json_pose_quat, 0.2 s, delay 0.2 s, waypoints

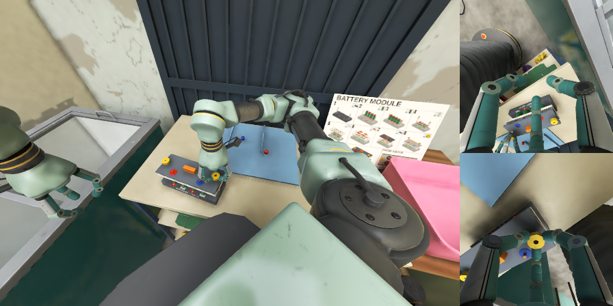R 364 -195 946, 0 0 -100, -84 54 0, 23, tips 0 -20 145, 17 10 145, -16 9 145. L 463 144 1024, -1 0 -100, 84 55 -1, 39, tips 0 28 147, 24 -14 147, -24 -14 147. Base. Head -37 47. Camera 90 -48 1394, 54 -41 -73, -60 -80 0
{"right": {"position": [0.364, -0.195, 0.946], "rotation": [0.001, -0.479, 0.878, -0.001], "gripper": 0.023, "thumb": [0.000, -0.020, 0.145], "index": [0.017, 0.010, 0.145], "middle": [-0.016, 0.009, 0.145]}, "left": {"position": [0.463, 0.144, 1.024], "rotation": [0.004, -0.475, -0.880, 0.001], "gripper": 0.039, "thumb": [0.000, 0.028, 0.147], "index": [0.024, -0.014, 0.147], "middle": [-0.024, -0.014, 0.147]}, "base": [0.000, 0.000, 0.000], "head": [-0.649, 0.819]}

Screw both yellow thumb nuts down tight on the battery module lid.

{"right": {"rotation": [0.001, -0.478, 0.878, -0.001], "gripper": 0.008, "thumb": [0.001, -0.004, 0.137], "index": [-0.004, -0.004, 0.132], "middle": [0.003, -0.003, 0.134]}, "left": {"position": [0.486, 0.084, 1.010], "rotation": [0.003, -0.303, -0.953, 0.002], "thumb": [0.000, 0.027, 0.147], "index": [0.023, -0.014, 0.146]}, "base": [0.000, 0.000, -0.001], "head": [-0.647, 0.818]}
